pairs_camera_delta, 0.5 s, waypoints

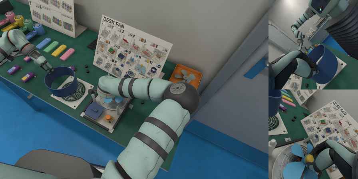R -108 5 775, -5 55 83, 13 -82 55, 18, tips 11 22 104, 18 54 105, 4 52 105. L -440 -91 783, 21 64 74, -86 -24 45, 0, tips 12 -33 104, 18 -41 105, 4 -43 105. Base. Camera 738, 4 -54 -84

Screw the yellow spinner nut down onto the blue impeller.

R: position x=-1 y=-1 z=-1 rotation rx=-2.6 ry=+34.1 rz=+51.6 grip=-15 thumb thumb_x=+3 thumb_y=+14 thumb_z=-4 index index_x=+0 index_y=-8 index_z=-3 middle middle_x=+0 middle_y=-5 middle_z=-2 | L: position x=-1 y=+0 z=+0 rotation rx=-0.1 ry=+0.1 rz=-0.1 thumb thumb_x=+7 thumb_y=-37 thumb_z=-24 index index_x=-4 index_y=+33 index_z=-26 middle middle_x=+1 middle_y=+16 middle_z=-11 | base forward=+0 left=+0 turn_left=+0.0
